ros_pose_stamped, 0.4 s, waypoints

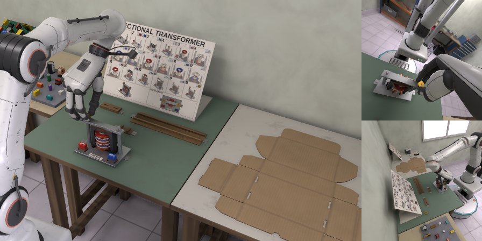R 497 4 129, -1 -1 -100, -95 32 0, 13, tips 15 50 175, 33 80 176, 9 88 178, -14 59 80, -31 59 73. Base. Camera -435 -604 899, 77 24 -58, 33 -94 5
pose: {position: {x: 0.4974, y: 0.0040, z: 0.1288}, orientation: {x: 0.581, y: -0.814, z: 0.001, w: 0.004}}
gripper: {position: 0.0132}
thumb: {thumb_x: 0.0154, thumb_y: 0.0495, thumb_z: 0.1754}
index: {index_x: 0.0333, index_y: 0.0804, index_z: 0.1763}
middle: {middle_x: 0.0090, middle_y: 0.0877, middle_z: 0.1781}
ring: {ring_x: -0.0144, ring_y: 0.0588, ring_z: 0.0800}
little: {little_x: -0.0310, little_y: 0.0592, little_z: 0.0727}
base: {forward: 0.0000, left: 0.0000, turn_left: 0.000}

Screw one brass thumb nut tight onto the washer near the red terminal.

pose: {position: {x: 0.4974, y: 0.0062, z: 0.1294}, orientation: {x: 0.453, y: -0.892, z: -0.002, w: 0.001}}
gripper: {position: 0.0000}
thumb: {thumb_x: 0.0283, thumb_y: 0.0890, thumb_z: 0.1582}
index: {index_x: 0.0304, index_y: 0.0658, index_z: 0.1704}
middle: {middle_x: 0.0074, middle_y: 0.0621, middle_z: 0.1652}
ring: {ring_x: -0.0143, ring_y: 0.0606, ring_z: 0.0790}
little: {little_x: -0.0304, little_y: 0.0593, little_z: 0.0720}
base: {forward: 0.0000, left: 0.0001, turn_left: 0.000}
